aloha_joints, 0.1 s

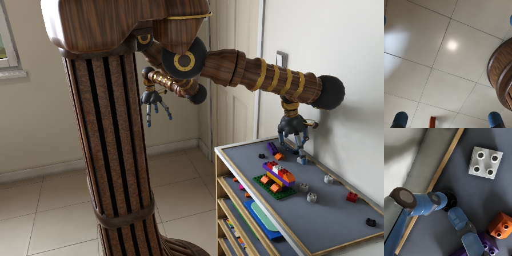R joints 22 73 -107 87 63 -74 -84, 710 -32 35, 16 -7 -99, -91 39 -17, 10, tips 0 -16 178, 135 0 166, 0 14 177, -134 0 168. L joints 10 44 92 104 -44 -99 38, 251 731 14, 0 0 -100, 86 -50 0, 195, tips 0 110 179, 110 0 179, 0 -110 179, -110 0 179. Torso joints 411. Base. Camera -238 -1031 767, 36 83 -42, 91 -41 -4
[0.182, 0.760, 1.607, 1.823, -0.773, -1.731, 0.658, 1.00, 0.000, 0.110, 0.179, 0.110, 0.000, 0.179, 0.000, -0.110, 0.179, -0.110, 0.000, 0.179, 0.391, 1.280, -1.867, 1.518, 1.100, -1.288, -1.469, 0.05, 0.000, -0.016, 0.178, 0.135, 0.000, 0.166, 0.000, 0.014, 0.177, -0.134, 0.000, 0.168, 0.411, 0.000, 0.000, 0.000]

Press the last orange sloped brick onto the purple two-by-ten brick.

[0.181, 0.760, 1.608, 1.825, -0.773, -1.731, 0.658, 1.00, 0.000, 0.110, 0.179, 0.110, 0.000, 0.179, 0.000, -0.110, 0.179, -0.110, 0.000, 0.179, 0.453, 1.302, -1.870, 1.629, 1.095, -1.321, -1.432, 0.00, 0.000, -0.013, 0.177, 0.132, 0.000, 0.169, 0.000, 0.011, 0.176, -0.132, 0.000, 0.169, 0.411, 0.000, 0.000, 0.000]
